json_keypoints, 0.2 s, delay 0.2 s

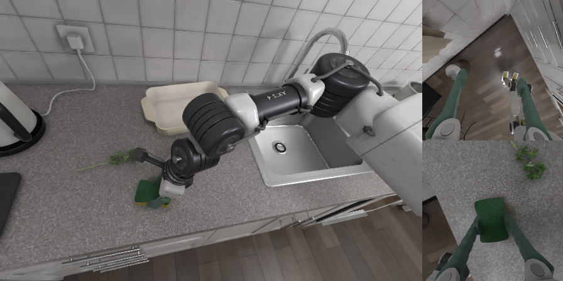R 662 -150 930, 29 17 -94, 50 -87 0, 48. L 501 438 1156, 0 0 -100, 0 -100 0, 124. Camera 502 -7 1484, 20 -58 -79, -83 -53 18
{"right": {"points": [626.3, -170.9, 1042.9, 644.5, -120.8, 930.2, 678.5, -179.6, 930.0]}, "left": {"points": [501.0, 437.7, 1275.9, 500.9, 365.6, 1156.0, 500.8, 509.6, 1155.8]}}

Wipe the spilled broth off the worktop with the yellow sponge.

{"right": {"points": [652.9, -217.8, 1042.9, 671.9, -168.9, 930.1, 704.8, -225.8, 930.1]}, "left": {"points": [501.3, 437.6, 1277.0, 501.4, 365.6, 1157.0, 501.3, 509.6, 1157.0]}}
